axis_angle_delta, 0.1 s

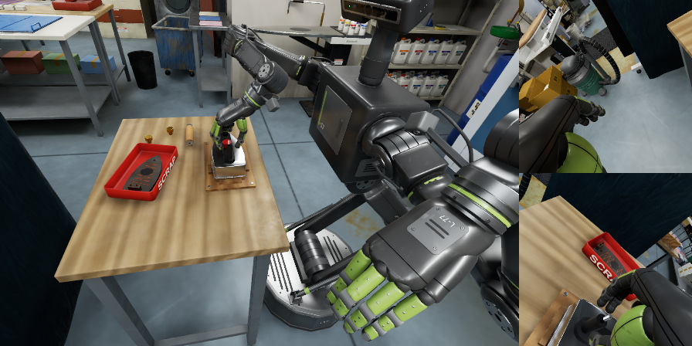R 396 -20 982, 6 -1 -100, 100 -1 6, 32, tips 15 23 125, 24 71 125, 7 70 126, -10 40 66, -22 39 59. L 270 479 1099, 1 0 -100, -97 -26 -1, 96, tips 15 12 123, 21 -106 124, 4 -106 125, -13 -107 122, -28 -104 102. Base. Camera 462 596 1406, -20 -73 -65, -98 20 6

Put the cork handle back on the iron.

right position: 0.3 -0.4 3.9; rotation: -0.15 -0.96 0.22 0.1; gripper: 3.2; thumb: 0.0 0.0 0.0; index: 0.0 0.1 0.0; middle: 0.0 0.0 0.0; ring: 0.0 0.0 -0.1; little: 0.0 0.0 0.0
left position: 0.0 0.0 0.0
base: 0.0 0.0 0.0
